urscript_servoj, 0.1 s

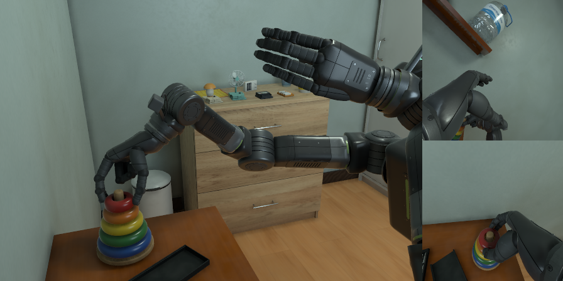R joints 103 20 -46 63 46 -85 66, 748 -154 118, 24 45 -86, 89 -46 0, 50, tips 15 14 124, 24 79 125, 6 79 125, -10 43 56, -22 42 51. L joints 105 14 -38 121 18 -80 125, 463 -32 396, 44 -89 12, -81 -45 -38, 96, tips 15 12 123, 21 -106 124, 4 -106 125, -13 -107 122, -28 -104 102. Torso joints 143. Camera 741 492 466, -25 -90 -36, -96 28 -3
servoj([1.7932, 0.3555, -0.7963, 1.0922, 0.8016, -1.4829, 1.1433]) # right
rq_move(123) # right
set_thumb([0.015, 0.014, 0.124]) # right
set_index([0.024, 0.079, 0.125]) # right
set_middle([0.006, 0.079, 0.125]) # right
set_ring([-0.010, 0.043, 0.056]) # right
set_little([-0.022, 0.042, 0.051]) # right
servoj([1.8300, 0.2479, -0.6716, 2.1124, 0.3191, -1.4000, 2.1832]) # left
rq_move(0) # left
set_thumb([0.015, 0.012, 0.123]) # left
set_index([0.021, -0.106, 0.124]) # left
set_middle([0.004, -0.106, 0.125]) # left
set_ring([-0.013, -0.107, 0.122]) # left
set_little([-0.028, -0.104, 0.102]) # left
set_torso([0.143])

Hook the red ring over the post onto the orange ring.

servoj([1.7917, 0.3557, -0.7966, 1.0932, 0.8015, -1.4834, 1.1445]) # right
rq_move(110) # right
set_thumb([0.015, 0.012, 0.124]) # right
set_index([0.024, 0.082, 0.125]) # right
set_middle([0.006, 0.082, 0.125]) # right
set_little([-0.021, 0.041, 0.052]) # right
servoj([1.8305, 0.2478, -0.6716, 2.1114, 0.3194, -1.3997, 2.1829]) # left
